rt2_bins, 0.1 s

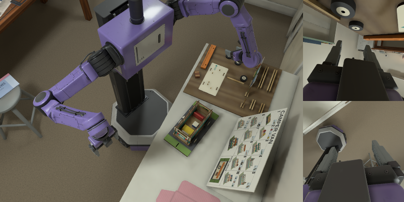R 329 -460 231, 0 0 -100, 0 -100 0, 94. L 346 453 78, -72 37 -59, -46 -89 0, 60. Base. Camera 765 -580 1298, -37 33 -87, 70 71 -3

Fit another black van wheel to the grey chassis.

0 128 128 128 128 128 128 0 127 128 124 128 128 128 93 128 128 128
